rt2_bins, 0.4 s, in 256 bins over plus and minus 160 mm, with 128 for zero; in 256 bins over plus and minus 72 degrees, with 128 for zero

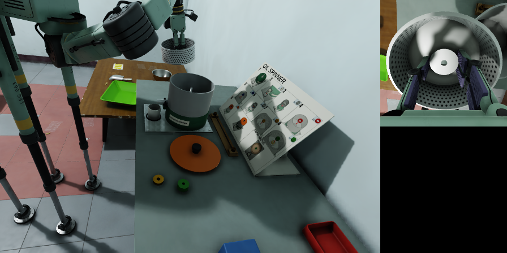R 572 202 247, 19 12 -97, 42 -91 -3, 48. Base. Camera 679 -647 505, 1 80 -59, 98 12 17

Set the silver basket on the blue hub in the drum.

0 174 69 125 120 138 125 174 128 128 128
